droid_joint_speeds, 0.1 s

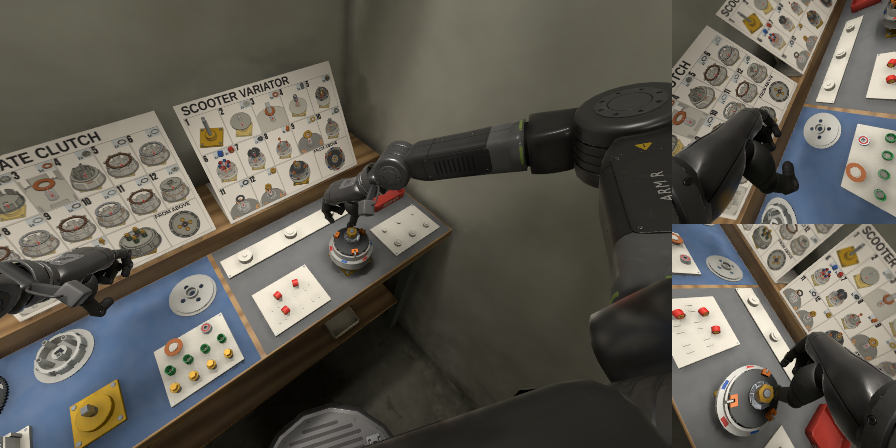R joints 93 41 -122 91 94 -24 -3, 512 -150 119, 0 0 -100, 64 77 0, 18, tips 12 24 125, 15 70 126, 6 43 74, -10 40 66, -22 39 60. L joints 34 72 -46 119 56 -54 27, 424 300 162, 0 0 -100, -94 33 0, 26, tips 16 -18 106, 16 -75 107, 6 -43 74, -10 -40 66, -22 -39 60. Torso joints 379. Base. Head -15 50. Camera 68 -19 666, 62 -17 -77, -26 -97 0

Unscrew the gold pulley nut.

[0.09, 0.01, -0.15, 0.31, -0.60, 0.09, 0.70, 0.83, 0.014, 0.009, -0.001, 0.000, 0.000, 0.000, 0.000, 0.000, 0.000, 0.000, 0.000, 0.000, 0.000, 0.000, 0.000, 0.00, 0.00, 0.00, 0.00, 0.00, 0.00, 0.00, 0.73, 0.000, 0.000, 0.000, 0.000, 0.000, 0.000, 0.000, 0.000, 0.000, 0.000, 0.000, 0.000, 0.000, 0.000, 0.000, 0.000, 0.000, 0.000, 0.00, 0.00, 0.00]
